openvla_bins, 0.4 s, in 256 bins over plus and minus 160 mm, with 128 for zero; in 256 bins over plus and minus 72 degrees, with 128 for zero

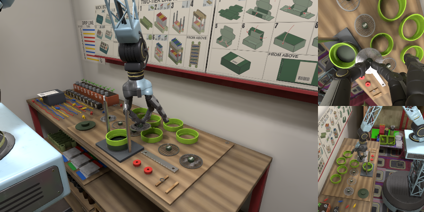R -74 54 827, 6 91 42, 98 -14 16, 0, tips 0 -15 176, 30 99 175, 0 9 178, -30 99 175. Base. Camera 1275, -2 -93 -38

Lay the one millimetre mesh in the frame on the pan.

68 137 123 126 118 123 0 128 128 128 128 128 128 128 128 128 128 128 128 128 128 128
